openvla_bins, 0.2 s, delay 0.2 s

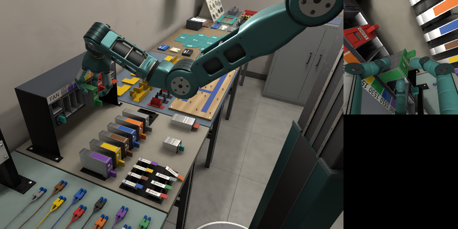R -274 -90 918, -28 74 62, 12 66 -74, 43, tips 0 -30 152, 25 14 152, -26 15 152. Base. Camera 684, 7 -81 -58

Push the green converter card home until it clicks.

149 138 127 130 133 136 75 128 128 128 128 128 128 128 128 128 128 128 128
